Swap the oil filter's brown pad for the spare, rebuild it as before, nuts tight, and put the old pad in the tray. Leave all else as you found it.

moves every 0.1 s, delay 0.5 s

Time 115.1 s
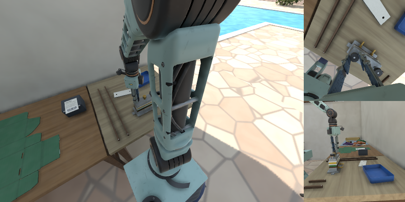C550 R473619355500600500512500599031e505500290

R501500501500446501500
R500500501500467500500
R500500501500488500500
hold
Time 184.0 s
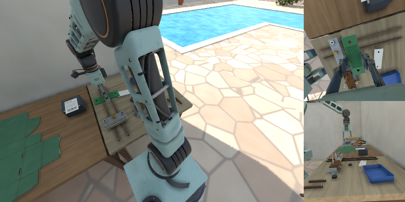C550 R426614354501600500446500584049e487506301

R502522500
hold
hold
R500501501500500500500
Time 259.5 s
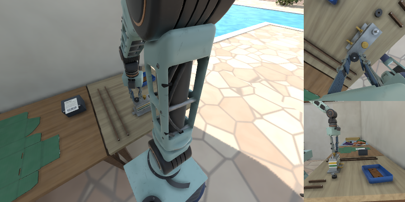C550 R473619355500600500600500496031e503500289

hold
hold
hold
hold
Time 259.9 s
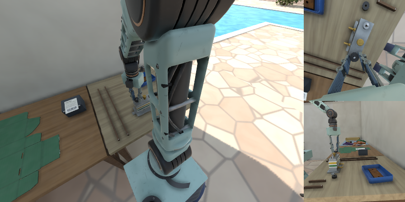C550 R473619355500600500593500464032e503500289

R500500500500502500518
hold
hold
hold
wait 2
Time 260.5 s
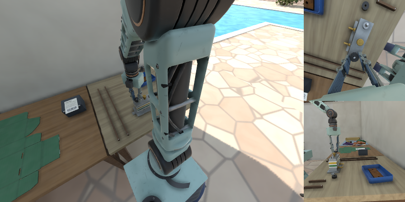C550 R473619355500600500593500463032e503500289

R500494500500498500500
R500482500500496500500
R502476502500493500500
R506477504500488500500
R514484512500483500500
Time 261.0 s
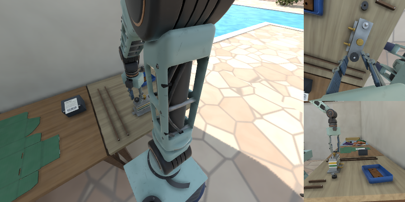C550 R473619355500600500592500462050e503500289

R526492520500479500500
R536499528499476500500
R542501533500473500500
R545501536501471500500
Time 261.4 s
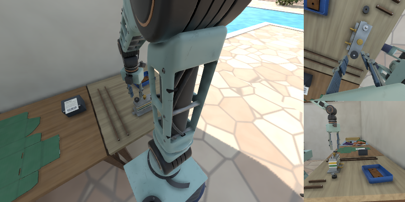C550 R474612356500600500595500470050e505499286

R546502536501469500500
R545507535500467500500
R542515533501464500500
R534526527501465500500
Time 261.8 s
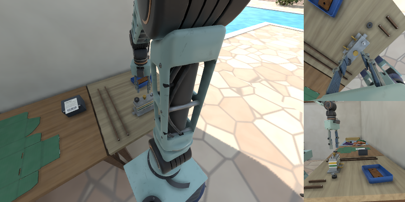C550 R486608366500600500600500503050e506499288

R524537518501466499500
R511544510502469499500
R503547503502472500500
R500543500501477500500
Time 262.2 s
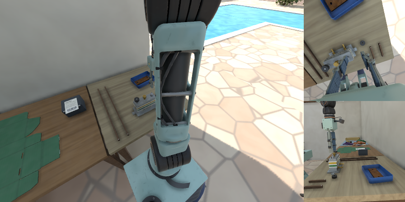C550 R506611381499600499587501549050e506502300

R499531500501484499500
R499518499501491499500
R500507499500496500500
hold
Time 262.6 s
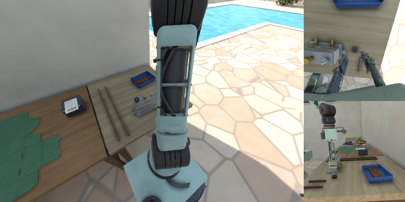C550 R515628389500600500553501585050e508508315

hold
hold
hold
R500510500501501500500
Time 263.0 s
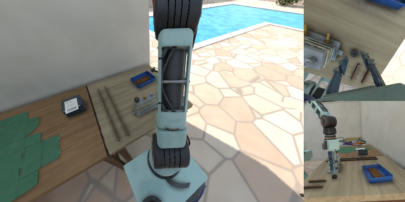C550 R515640388500600500534500594050e510512322

R499521501
R499524501
R500519500
R500510500
hold
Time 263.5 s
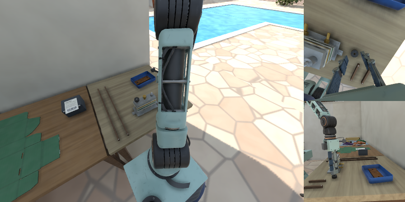C550 R515640388500600500533500594050e510512322

R500500500
hold
hold
hold
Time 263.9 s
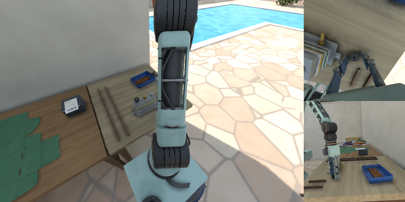C550 R515648389500600500534500594050e510516327

R500500500500500500475
hold
hold
hold
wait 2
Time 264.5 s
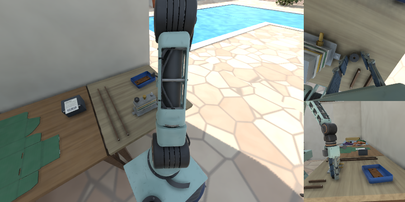C550 R515649389500600500534500594050e510516327

R500494500500497500500
R500483500500492500490
R500469500500483500500
R500457500500471500500
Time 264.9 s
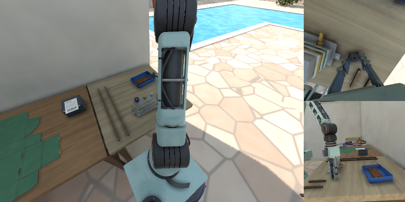C550 R515649389500600500534500594033e510516327

R500450500500462500500
R500445500499457500500
R497450497499458500500
R493460493500460500500
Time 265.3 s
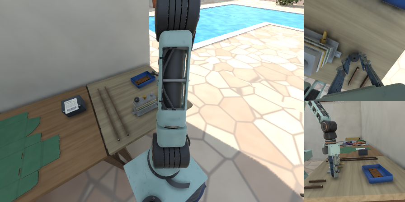C550 R515646389500600501529499596033e510515325

R487473487500463500500
R480488480500468500500
R474498476500470500500
R470502471499469500500
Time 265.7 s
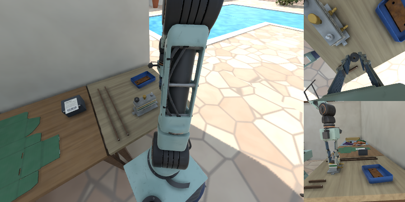C550 R515624389500600500475500597033e514508314

R473504472499472500500
R479503478500478501500
R487502487500486501500
R495501495
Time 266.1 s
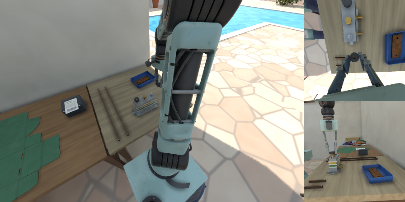C550 R509612383500600501428500569033e514503304

hold
R500500500
hold
hold
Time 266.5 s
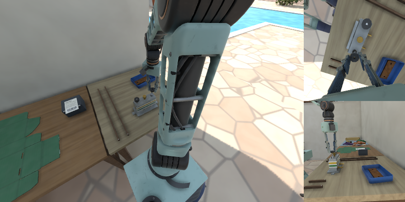C550 R498613371500600501405500532033e511501295

hold
R500501500
R500503500
R500505500
R500506500
R500505500
R500505500
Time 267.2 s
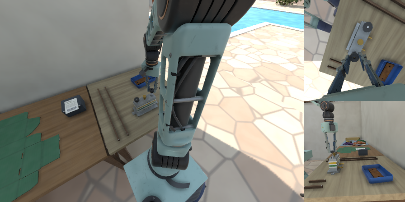C550 R497613370500600500405500530033e511501294

R500505500
R500506500
R500506500
R500505500
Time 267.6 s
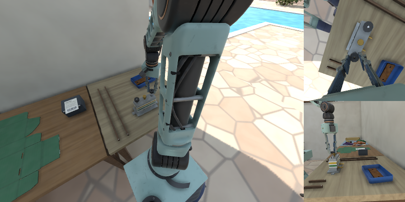C550 R497615370500600500405500530033e511501296

R500500500
hold
hold
hold
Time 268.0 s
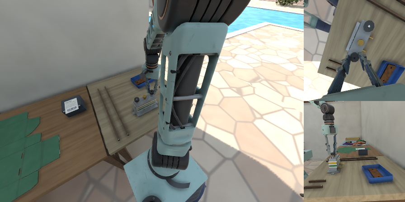C550 R497618370500600500405500530033e511501297

hold
hold
R500500500500503500500
R500500500500509500500
